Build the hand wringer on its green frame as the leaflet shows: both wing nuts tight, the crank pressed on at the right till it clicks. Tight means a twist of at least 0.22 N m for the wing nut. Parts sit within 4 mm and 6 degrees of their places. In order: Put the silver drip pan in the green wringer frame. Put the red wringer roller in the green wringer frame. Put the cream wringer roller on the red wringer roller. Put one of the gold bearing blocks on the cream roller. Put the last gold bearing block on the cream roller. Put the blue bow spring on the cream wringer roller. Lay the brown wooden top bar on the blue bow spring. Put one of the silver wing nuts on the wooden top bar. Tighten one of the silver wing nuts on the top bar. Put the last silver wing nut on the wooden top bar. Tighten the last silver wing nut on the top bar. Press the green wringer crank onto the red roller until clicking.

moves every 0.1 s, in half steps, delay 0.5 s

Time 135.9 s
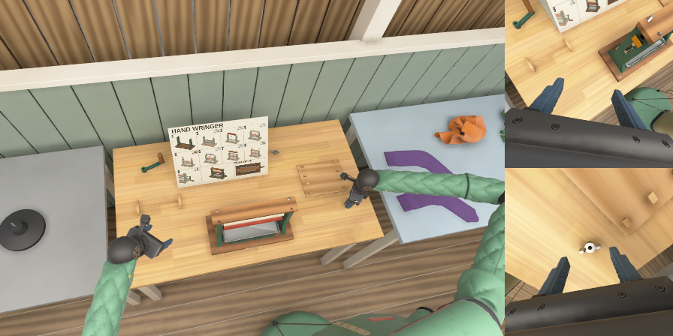C563 R647852398500600500539500592066e762755365 L451798336529582548585500447079e431746183

R506538501500492500500
R504536499
R503530498
R502522499
R502512499
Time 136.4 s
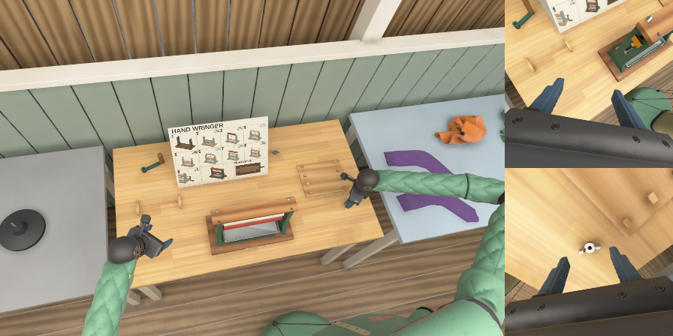C563 R647853398500600500538500593066e761756365 L451797336529582548585500447079e431746183

hold
hold
R503498498501500502460
hold
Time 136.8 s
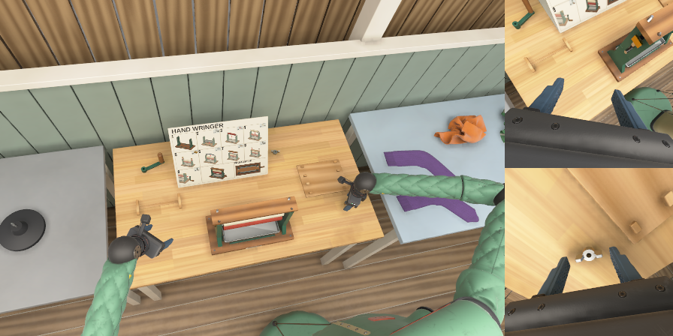C563 R647861398500600500534500594066e760759366 L451798336529583548585500447079e431746183

R502498499500500500500
hold
hold
hold
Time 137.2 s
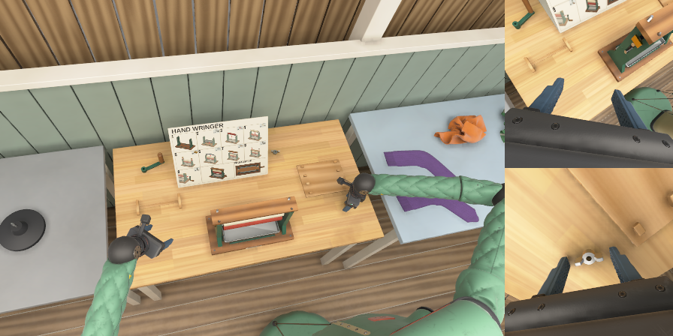C563 R647862398500600500534500594066e760760366 L451797336529582548585500447079e431746183

hold
hold
R502474499
R496452498e496480505
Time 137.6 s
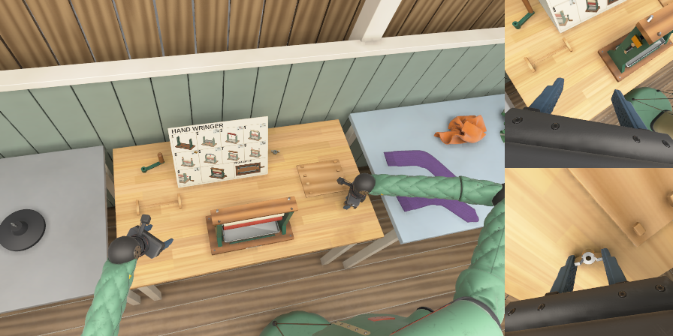C563 R647863398500600500535500594041e760760366 L451798336529582548585500447079e431746183

R484432495e489474511
R468422492e479472519
R451420485e468474527
R438422482e454474535
R428420479
R430422481
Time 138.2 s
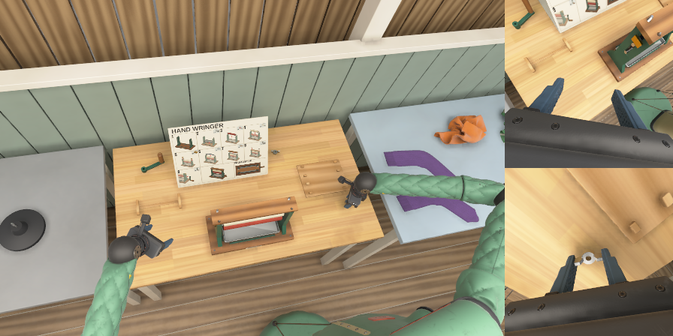C563 R647858398500600500534500594041e761758366 L451797336529583548585500447079e431746183

R427420481
R426420479
R424418477e428466541 Le496500511
R424420477e424462539
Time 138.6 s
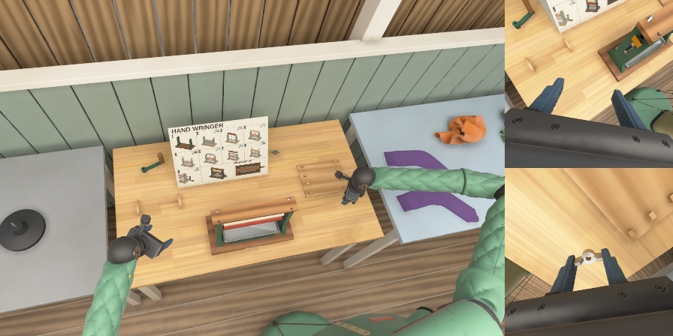C563 R636841395500600500534500594041e755752370 L451798336529583548585500447079e431746183

R424424480
R420428478
R417434478
R412438474e402470533
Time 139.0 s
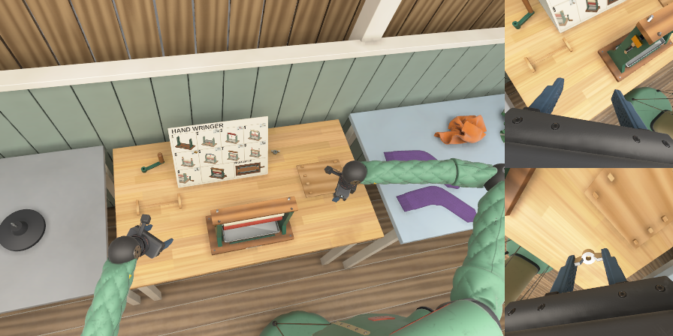C563 R620825392500600500535500594041e744746378 L451798336529583548585500447079e431746183

R409446474e399470530
R405452472e390476527
R404462473e392482523
R401466473
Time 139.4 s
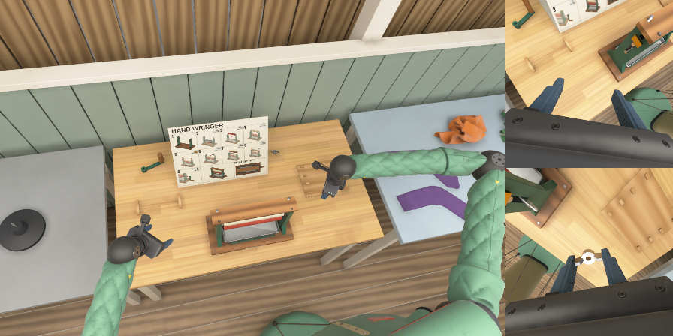C563 R603809387500600500534500594041e729738386 L451798336529582548585500447079e431747183

R401476473
R396482470
R398490470
R396494470
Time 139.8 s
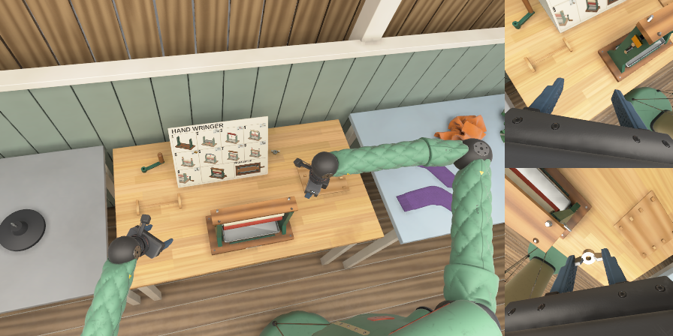C563 R583798382501600500535500594041e708732392 L451798336529583548585500447079e431746183

R398498473e384504496
R397498471e381502491
R396498470e379502485
R397500471
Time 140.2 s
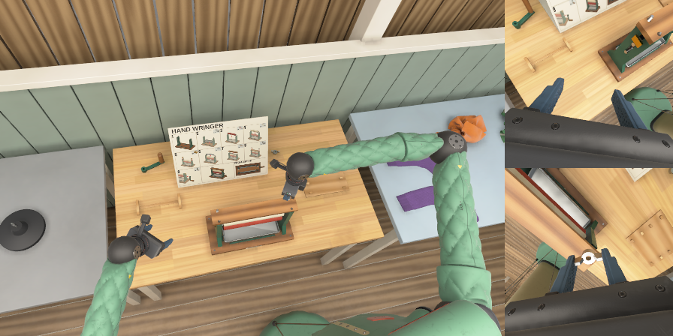C563 R561792377501600500535500594041e685729395 L451798336529583548585500447079e431746183

R395498472
R398498473
R402500472
R411500473
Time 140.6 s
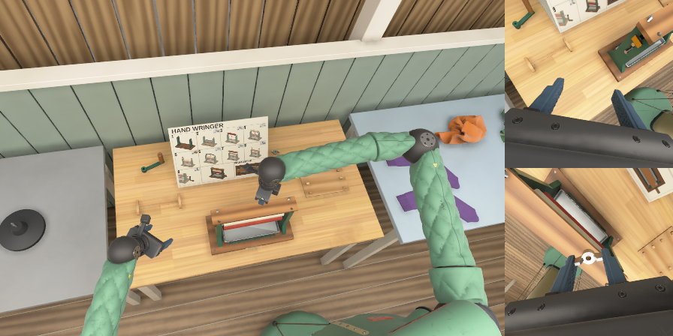C563 R537792371501600499535500594041e661728395 L451798336529583548585500447079e431746183

R434504480
R460510488
R486508495
hold
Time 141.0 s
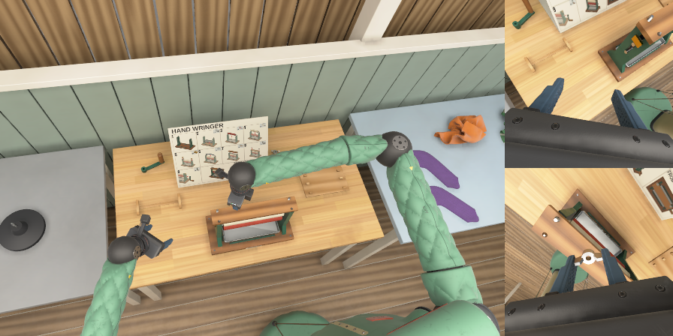C563 R514793366501600500535500594041e638729390 L451798336529583548585500447079e431747183

hold
hold
R503506498
R504516499501500502500
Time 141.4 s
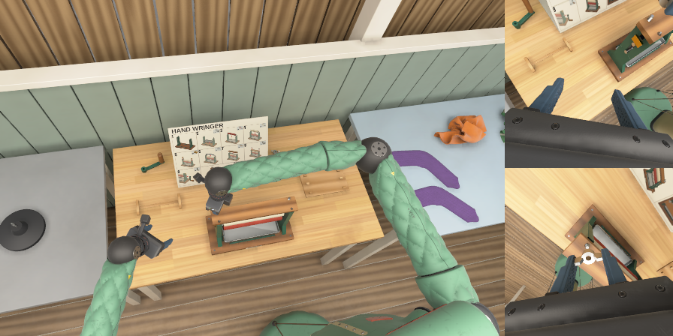C563 R499795361501600500535500594041e624730385 L451798336530582548585500447079e431747183

R504518499
R506514498
R506508498
hold
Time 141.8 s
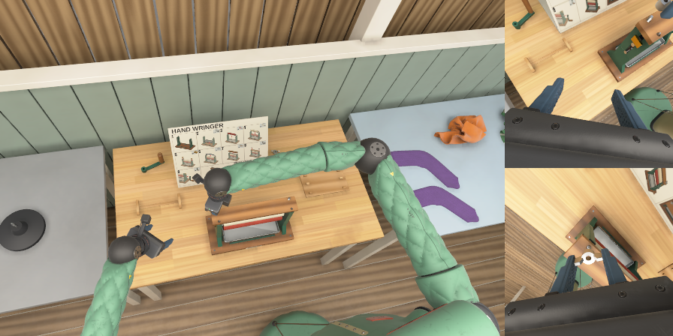C563 R499795361500600500534500594041e623731385 L451797336529583548585500447079e431747183

hold
hold
R502498496
R502502496
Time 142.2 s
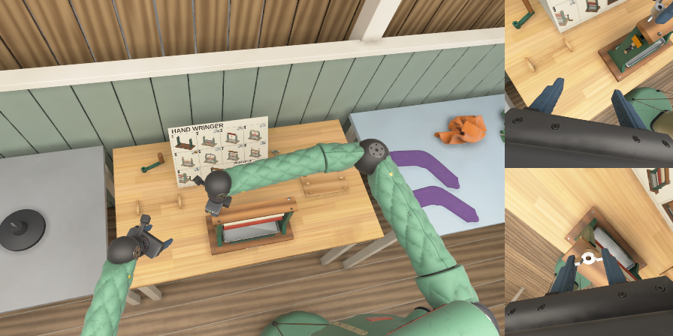C563 R499799361500600500534500594041e624733386 L451798336529582548585500447079e431747183

R503504498
R504506499501500502500
R504506499
R503506498
R502502499
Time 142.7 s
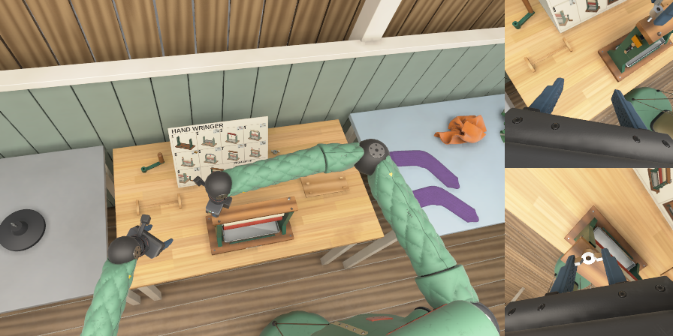C563 R499800361500600500534500594041e624733386 L451798336529582548585500447079e431747183

hold
hold
R503500498500544500500
R503500498498588501500
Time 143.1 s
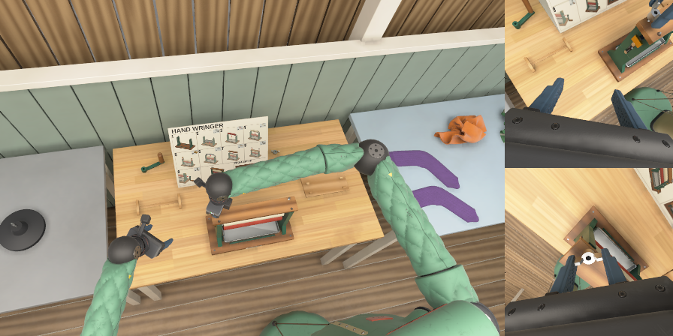C563 R499802361499600501534500594041e624734386 L451798336529583548585500447079e431747183

R502500499498606501500
R503500500498602501519
R503500500498564501500
R504498499498524501500
R503496498
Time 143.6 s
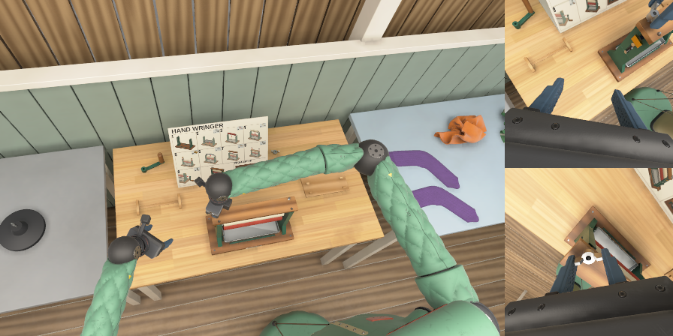C563 R499802361499600501545500589041e624734386 L451797336529582548585500447079e431747183

R501494502
R491488517499500498500
R480480530
R469484516
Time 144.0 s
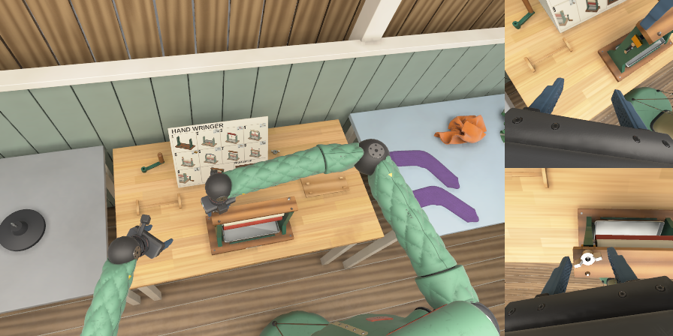C563 R499802361499600501590500543060e624733386 L451798336529582548585500447079e431747183

R465494491502498499500
R490498475502492499500
R522496470500484500500
R534494466501480502500
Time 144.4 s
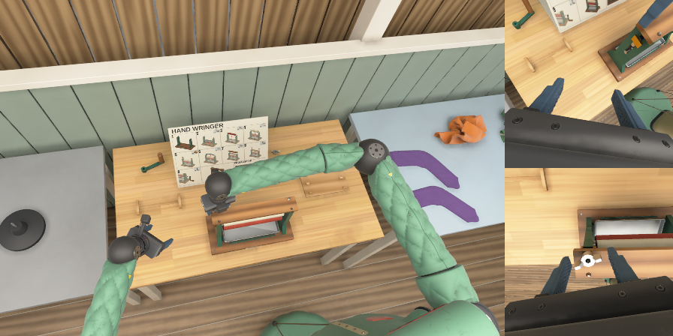C563 R498802363499600500591500541060e623733385 L451797336529583548585500447079e431747183

R528496458500480500500
R510496454500480500500
R493498455500480500500
R479498463500480500500
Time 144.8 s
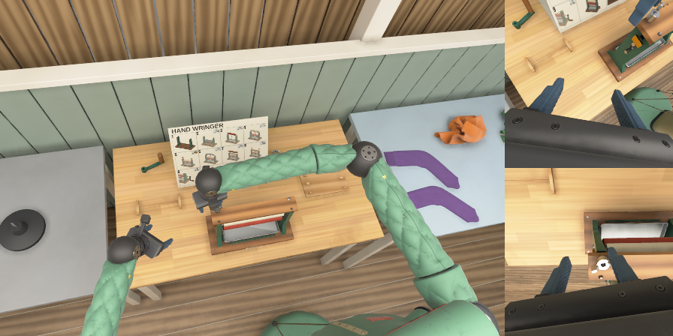C563 R493800363501600500590499543060e618732383 L451798336530582548585500447079e431747183

R470498475499480498500
R467496490498482501500
R470496503498480501500
R479496519498480501500
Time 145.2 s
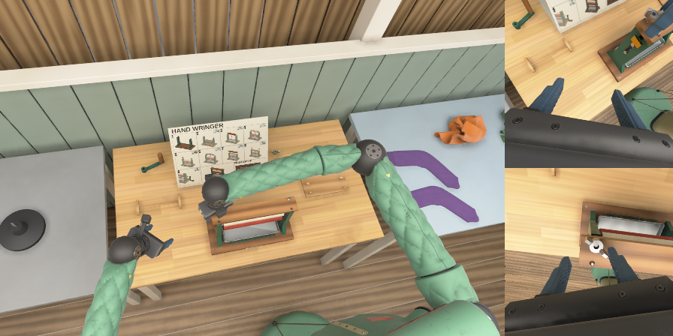C563 R497800355500600500583500556060e620732384 L451797336529583548585501447079e431747183

R489498529501480502500
R503498533501480502500
R516496533500480500500
R531496527500480500500
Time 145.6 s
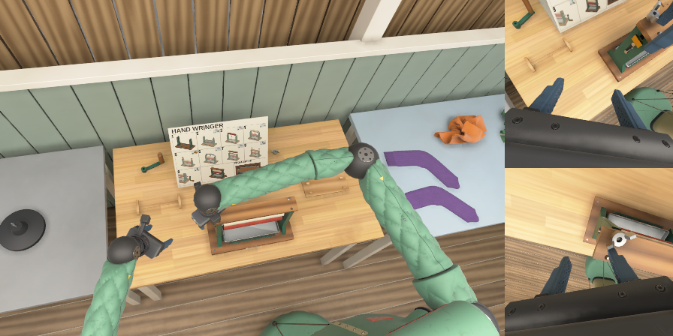C563 R491800350501600500574499567060e614733381 L451798336529582548585500447079e431747183

R541496517501480502500
R545496503501480502500
R547496489500480500500
R540498474499482498500
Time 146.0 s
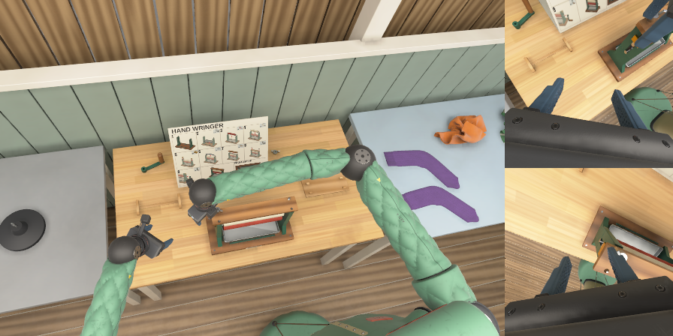C563 R488800355501600500563500578060e612734381 L451798336529582548585500447079e431747183

R529498462500482500500
R514498456500480500500
R500496457502480499500
R487496464500480500500
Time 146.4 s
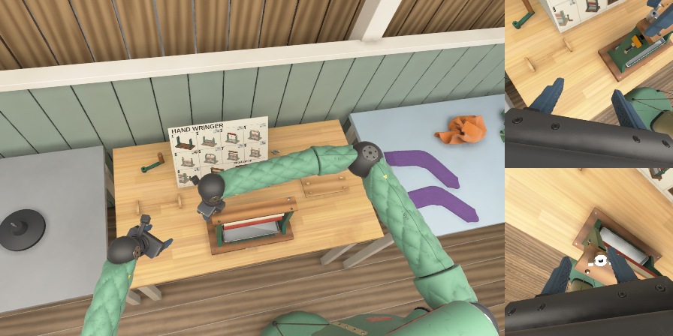C563 R495800359500600500550500586060e620734384 L451798336529582548585500447079e431747183

R476496473500480500500
R470498488499480498500
R470498503500480500500
R476498518498480501500
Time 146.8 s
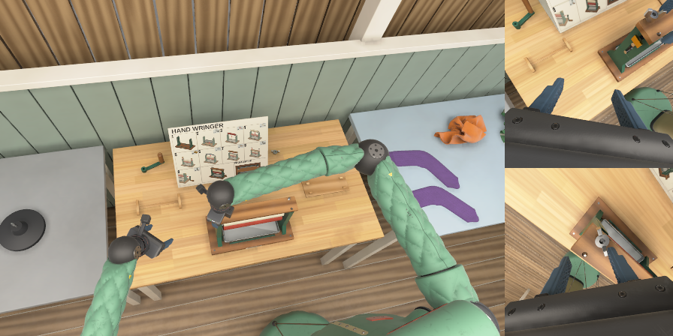C563 R501800352500600500537500593060e623734386 L451797336529582548585500447079e431747183

R488498530498480501500
R501498537501480502500
R514496537501482502500
R528496534501480502500
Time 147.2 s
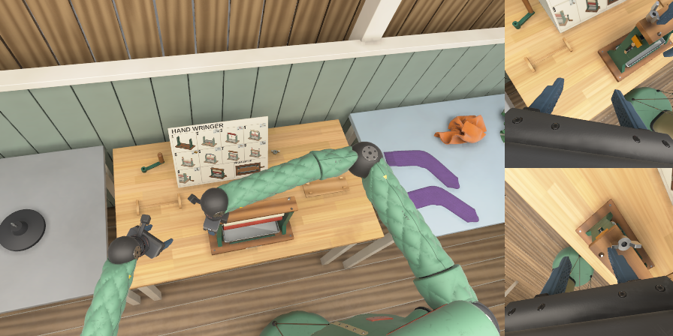C563 R496800347501600500523500597060e617734383 L451797336529582548585500447079e431747183

R540498525500480500500
R549498510500480500500
R549496495502480499500
R543496480502482499500
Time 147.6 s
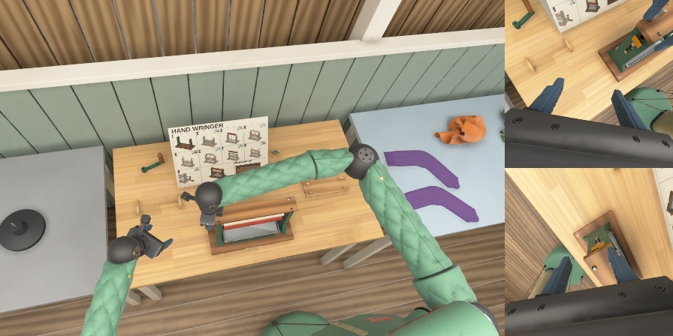C563 R493801353501600500509500600059e616735383 L451798336529582548585500447079e431747183

R531496468500482500500
R519498463500480500500
R505498461500480500500
R489498463499480498500
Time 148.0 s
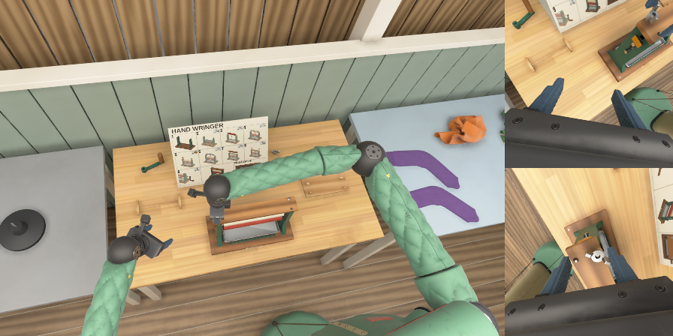C563 R500801358500600499494501600060e624736386 L451798336529582548585500447079e431747183

R479498473499480498500
R473498488500480500500
R468496502500480500500
R473496518500480500500
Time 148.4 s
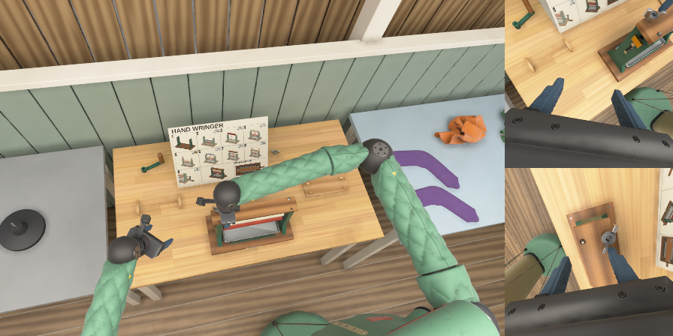C563 R506801353500600500479500598060e628735388 L451797336529582548585500447079e431747183

R483498531500480500500
R497498538500480503500
R509498541500480503500
R525498539501482502500
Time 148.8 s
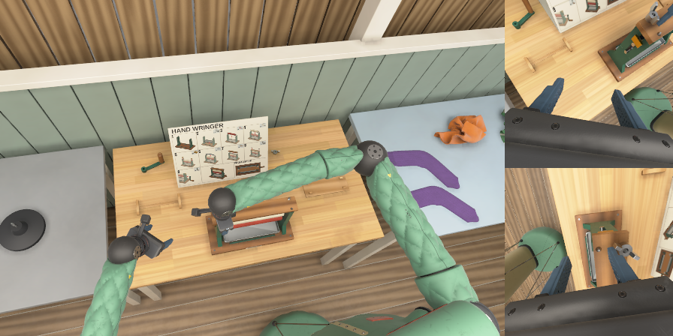C563 R502801348501600500465500594060e623736385 L451798336529582548585500447079e431747183

R536496530500482500500
R545496519500480500500
R548496503502480499500
R543496487502480499500
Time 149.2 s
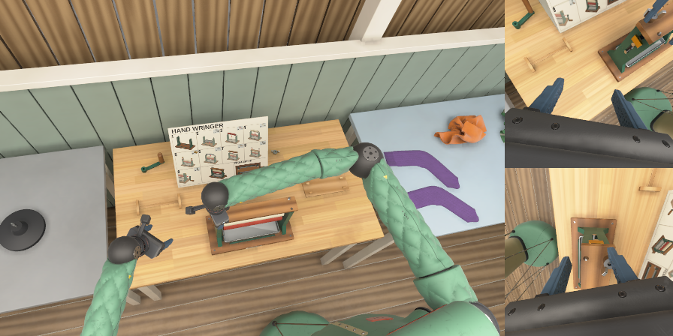C563 R498801353501600500451501587059e621737385 L451798336529582548585500447079e431747183

R533498474500480500500
R522498466500482500500
R509498463500482500500
R492498466500480500500
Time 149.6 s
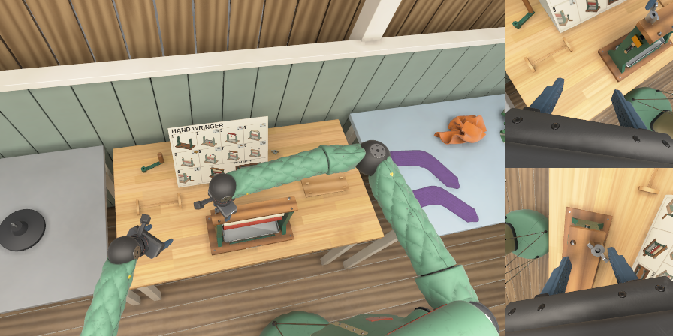C563 R504801360500600499439501579060e628737388 L451798336529583548585500447079e431747183

R478498474500480500500
R469498486500480500500
R467496500500480500500
R469496516498480501500
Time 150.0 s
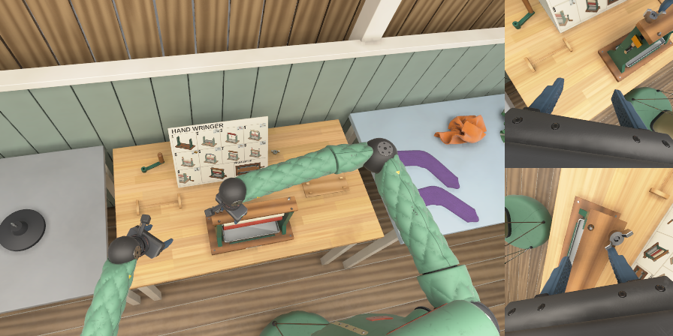C563 R511801356500600500428500570060e633737389 L451797336529582548585500447079e431747183

R470496530498480501500
R477498543500480500500
R484498551501480502500
R494496535501488502500
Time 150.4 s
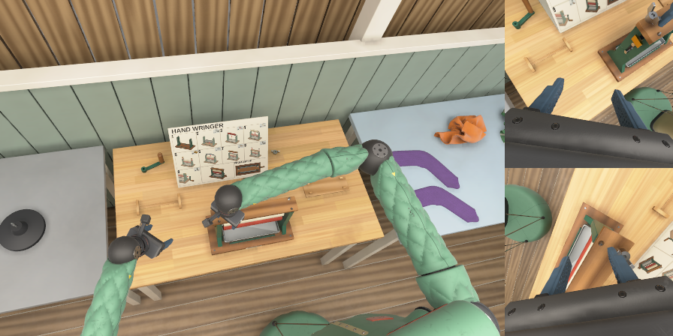C563 R507801351500600500419500558060e627737388 L451798336529582548585500447079e431747183

R500496513
hold
R503496498
hold
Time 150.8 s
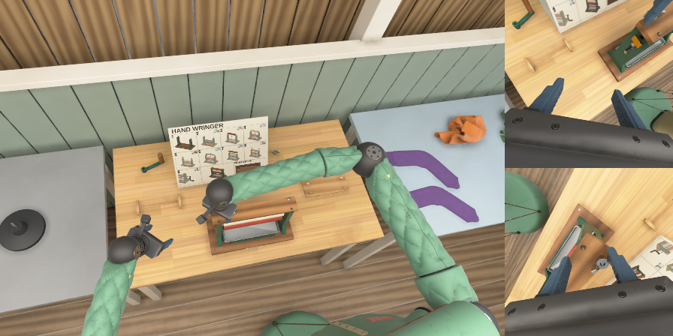C563 R500801357501600500411501546060e623738386 L451797336529583548585500447079e431747183

hold
R503498500500508500500
R503502500500518500500
R503502500500524500500
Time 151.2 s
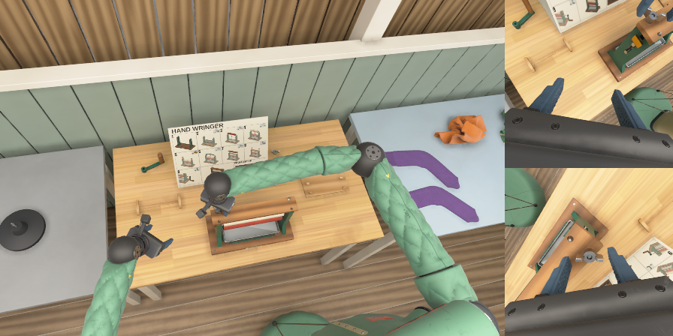C563 R499801361500600500409500541060e623738386 L451798336529583548585500447079e431747183

R503502500500526500500
R503502500500522500500
R502502499501518502500
R502500499501510502500
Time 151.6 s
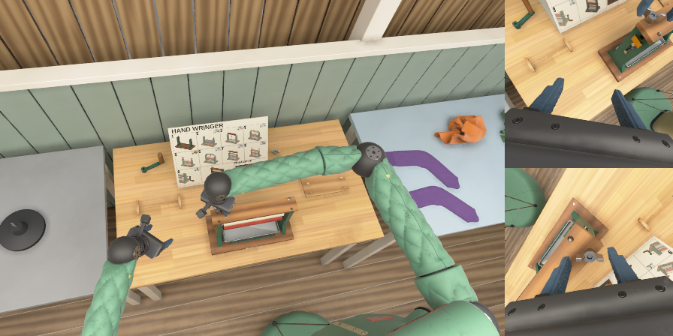C563 R499801361500600500410500543060e623738386 L451797336529582548585500447079e431747183

hold
hold
R504496499500500500468
hold
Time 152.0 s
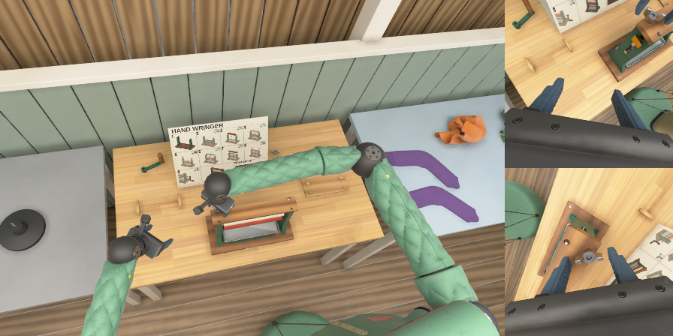C563 R499803362501600500418501558060e623739386 L451798336529582548585500447079e431747183

hold
hold
hold
hold
R502496499500544500500e488498494
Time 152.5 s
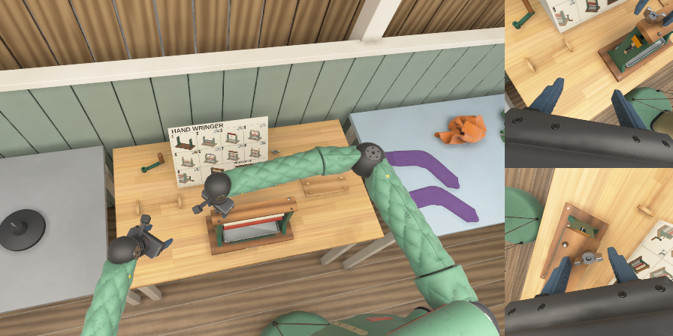C563 R499803362500600500421500562060e624739386 L451798336529582548585500447079e431747183

R502498499500588500500
R502498499500606500500
R502498499500608500500
R500498500500598500500
R500496500500584500500
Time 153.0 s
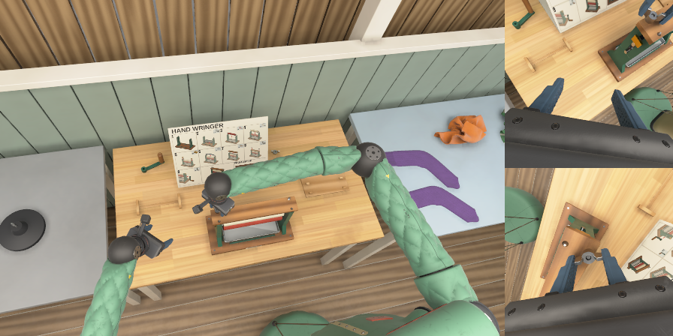C563 R499803362500600500421500562041e624739386 L451798336529582548585500447079e431747183

R500496500500562500500
R501496502500542500500
R501496502501532502500
R500496503501530502500
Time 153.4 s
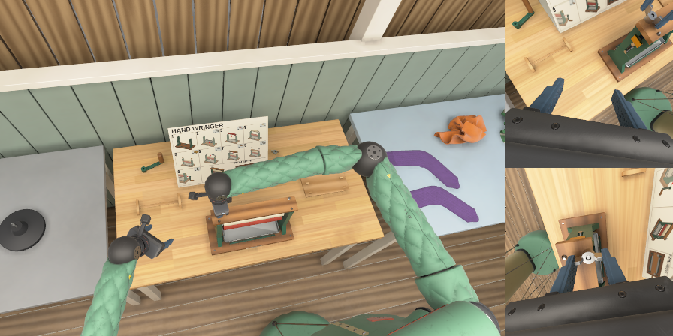C563 R499803362500600500480500598041e623737386 L451797336529582548585500447079e431746183

R500496503501532502500
R500496503501530502500
R500496503501522502500
R500496503501516502500
